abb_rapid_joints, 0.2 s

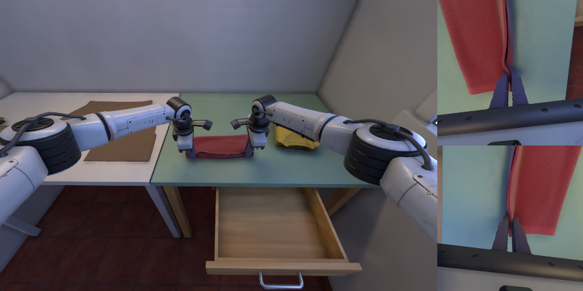R joints 79 6 -98 38 -92 65 -63, 652 -95 822, 17 7 -98, 98 11 18, 8. L joints 78 18 -95 57 -100 67 -42, 626 139 823, 18 -3 -98, -98 -11 -18, 8. Torso joints 389. Base. Head 3 45. Camera 150 4 1361, 71 4 -71, 5 -100 0
T_ROB_R: MoveAbsJ [78.9,5.9,-98.2,38.0,-91.8,65.2,-63.2], vmax, fine, tool0;
T_ROB_R: g_MoveTo 8.4;
T_ROB_L: MoveAbsJ [78.0,18.1,-95.3,56.9,-100.4,67.3,-42.5], vmax, fine, tool0;
T_ROB_L: g_MoveTo 7.9;
Set_torso [389.2];
Set_base [0.0,0.0,0.0];
Set_head [3.0,45.1];

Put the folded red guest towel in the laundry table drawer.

T_ROB_R: MoveAbsJ [80.1,7.0,-98.2,40.4,-91.8,66.1,-62.0], vmax, fine, tool0;
T_ROB_R: g_MoveTo 6.9;
T_ROB_L: MoveAbsJ [79.1,18.7,-95.1,58.3,-100.3,68.3,-41.7], vmax, fine, tool0;
T_ROB_L: g_MoveTo 3.5;
Set_head [3.0,45.2];
